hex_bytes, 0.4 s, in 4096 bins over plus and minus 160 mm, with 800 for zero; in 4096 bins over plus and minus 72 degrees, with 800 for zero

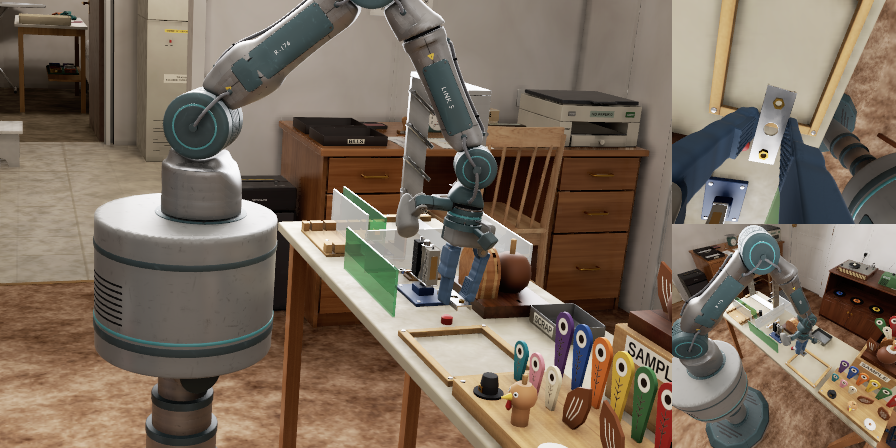R 245 571 1621, -11 99 -3, -94 -11 -31, 29. Base. Camera 658, 2 26 96, 100 -7 0

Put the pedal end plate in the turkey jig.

A6F830A1A8067FB7FFB51800800800
